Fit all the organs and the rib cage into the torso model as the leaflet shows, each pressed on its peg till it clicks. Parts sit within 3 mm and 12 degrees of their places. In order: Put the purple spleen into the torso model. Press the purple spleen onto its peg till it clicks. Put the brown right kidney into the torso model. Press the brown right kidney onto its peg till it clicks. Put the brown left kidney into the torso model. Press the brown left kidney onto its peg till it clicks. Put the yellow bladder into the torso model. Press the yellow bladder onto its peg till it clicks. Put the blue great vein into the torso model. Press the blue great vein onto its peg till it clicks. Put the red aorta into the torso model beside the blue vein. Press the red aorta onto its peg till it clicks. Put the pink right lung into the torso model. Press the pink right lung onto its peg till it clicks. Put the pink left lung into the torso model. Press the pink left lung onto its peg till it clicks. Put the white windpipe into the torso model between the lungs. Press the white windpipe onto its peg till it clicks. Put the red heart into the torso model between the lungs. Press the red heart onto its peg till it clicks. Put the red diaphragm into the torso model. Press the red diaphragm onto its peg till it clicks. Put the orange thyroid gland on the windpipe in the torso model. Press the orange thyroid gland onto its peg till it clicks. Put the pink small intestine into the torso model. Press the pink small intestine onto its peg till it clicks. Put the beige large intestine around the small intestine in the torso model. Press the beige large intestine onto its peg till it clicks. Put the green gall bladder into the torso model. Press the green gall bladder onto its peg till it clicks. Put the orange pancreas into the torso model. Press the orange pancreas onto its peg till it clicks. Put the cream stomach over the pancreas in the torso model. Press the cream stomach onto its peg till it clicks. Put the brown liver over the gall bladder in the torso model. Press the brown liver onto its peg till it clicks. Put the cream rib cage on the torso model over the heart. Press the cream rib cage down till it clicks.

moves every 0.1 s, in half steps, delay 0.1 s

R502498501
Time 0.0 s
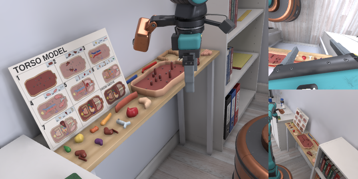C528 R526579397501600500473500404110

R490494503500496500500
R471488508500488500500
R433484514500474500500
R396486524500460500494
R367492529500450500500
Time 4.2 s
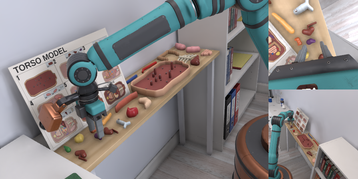C528 R450630419500600500563500423042

R500506507
hold
hold
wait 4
R503508500
R503520500
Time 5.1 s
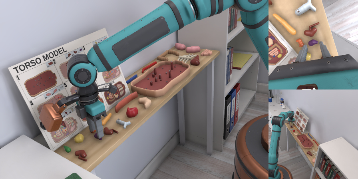C528 R449631421500600500563500422042

R503524500
R503518502
hold
hold
hold
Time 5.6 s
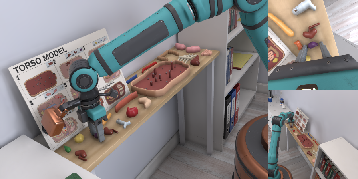C528 R450635421500600500563500422042

R500496500500500500497
R500496500500500500496
R502498501500500500497
hold
R503496502500500500497
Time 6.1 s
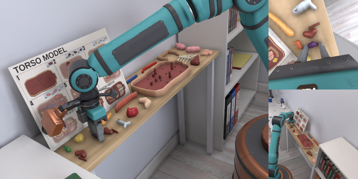C528 R449635420500600500563500422036

R502496501
R502492501
R502474501
R506448505500502500500
R521414519500508500500
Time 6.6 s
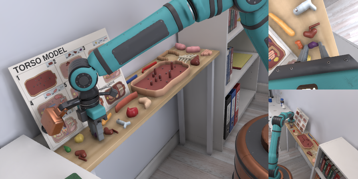C528 R450632421500600500563500422035

R540394536500516500500
R568404565500528500500
R593434589500538500500
R611470605500544500500
R619486611500548500500
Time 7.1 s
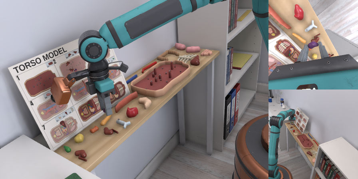C528 R462616432500600500548500412035

R620496613500548500500
R617498613500550500500
R615498616500548500500
R610498620501548498500
R606498624501548498500
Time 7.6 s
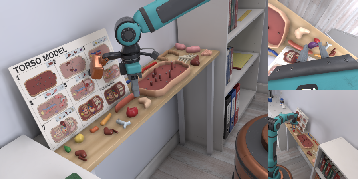C528 R487615457500600499512499401035

R602498629501550498500
R598498631500550500500
R596498634503548500500
R593500635503548500500
R592502633503548500500
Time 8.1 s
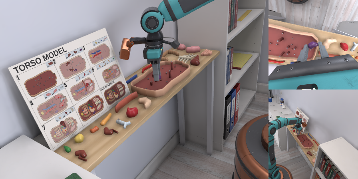C528 R511616488500600499471499404035

R585518623501544498500
R572534606501538498500
R550548573501526498500
R530548543503516500500
R513538520
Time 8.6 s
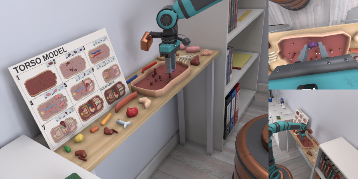C528 R525623509500600499447499415035

R505526506
hold
hold
hold
hold
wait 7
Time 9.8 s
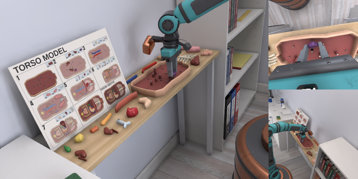C528 R526626509500600500446500416035

R501500498
hold
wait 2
R504508498498500499500
R507518498498498499500
R506522499
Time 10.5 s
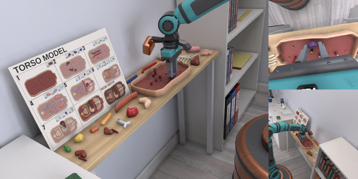C528 R526628509501600499447500415035

R503516500
R503512500
R501510498
R503508500
R501506498
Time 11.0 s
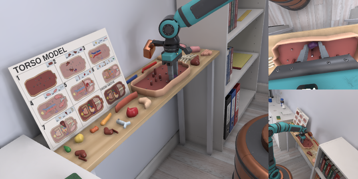C528 R526631509501600499447500415035

hold
hold
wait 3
R501500498500500500512
hold
hold
